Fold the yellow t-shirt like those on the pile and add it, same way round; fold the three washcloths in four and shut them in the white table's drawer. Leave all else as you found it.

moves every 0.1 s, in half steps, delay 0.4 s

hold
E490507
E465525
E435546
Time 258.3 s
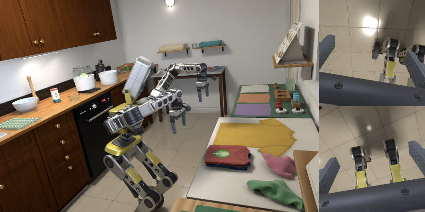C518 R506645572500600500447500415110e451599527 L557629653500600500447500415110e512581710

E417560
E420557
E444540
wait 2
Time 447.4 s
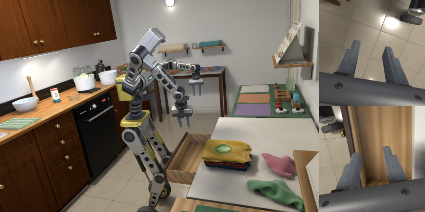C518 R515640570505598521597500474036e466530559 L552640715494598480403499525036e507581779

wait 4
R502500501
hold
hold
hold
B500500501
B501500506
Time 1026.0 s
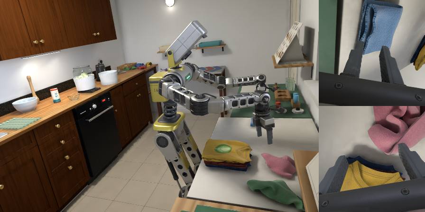C518 R606647514506600500519499402080e531589505 L652655642475574438473433431026e596615696

R504518499499466503500
R505518496499466503500
R505518496499468503492
R505520496498470501500
R505524496498472501500
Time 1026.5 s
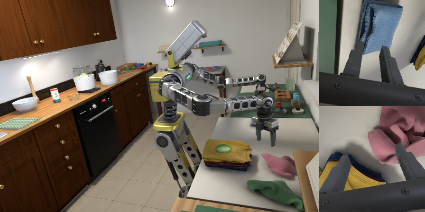C518 R608652514504600502549500413071e533590507 L652655642475574438473433431026e596615696

R503526497496474501500
R503526497496476501500
R503526497499478503500
R501526497499480503495
R500526500498486501500
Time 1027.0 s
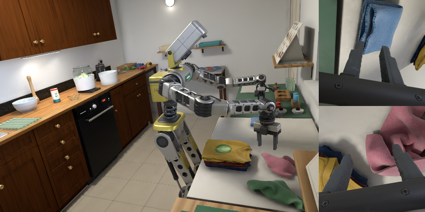C518 R609658512502600501572500431063e536593509 L652655642475574438473433431026e596615696

R500526500500492500500
R500528500500494500500
R500530500
R500530500500498500500e502506506
R500528500500498500500
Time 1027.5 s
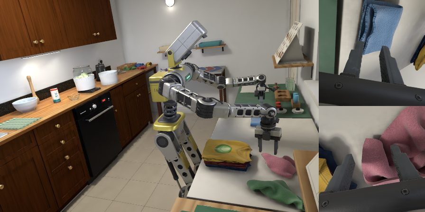C518 R609665512500600500583500445058e538596511 L652655642475574438473433431026e596615696

R500516500
hold
hold
hold
hold
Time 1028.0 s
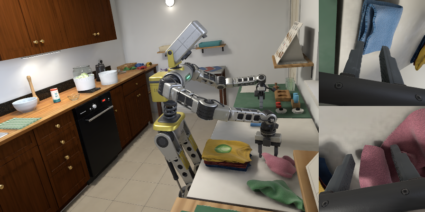C518 R609672512500600500585500447058e540598513 L652655642475574438473433431026e596615696

hold
R502500499499498498486
R502500499501498497472
hold
hold
hold
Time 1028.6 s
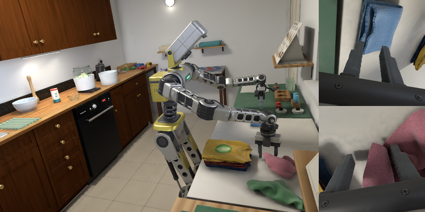C518 R609673512500600500585500447058e540599513 L652655642475574438473433431026e596615696

R500500500500500500490
R500500500500500500490
R500500500500500500496
hold
hold
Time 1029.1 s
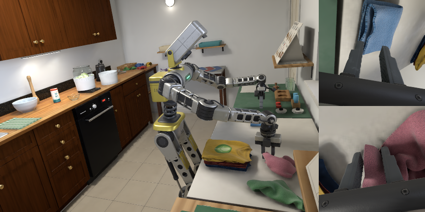C518 R609673512501600500585499448030e539599513 L652655642475574438473433431026e596615696

hold
R500500500500500500492
R500500500500500500492
R500500500500500500495
R500500500500500500495
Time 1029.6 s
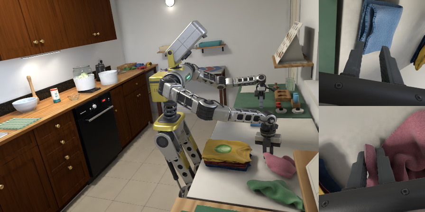C518 R609673512501600500585499448016e539599513 L652655642475574438473433431026e596615696

hold
hold
hold
R500500500500500500490
hold
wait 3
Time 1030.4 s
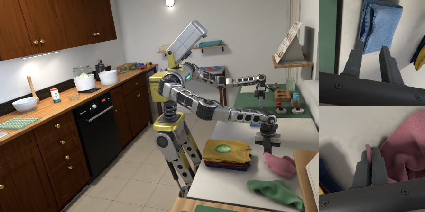C518 R609673512501600500585499448004e539599513 L652655642475574438473433431026e596615696

R502492499 L500496500501500497500
R504484499502500499500 L500492500
R504478499 L501490502501500497500
R504478499502498499500 L499490503501500497500
R506478500504498499500 L498490501501500497500
R506478500504500499500 L497490499501500497500
R506476498504500499500 L500490500501500497500
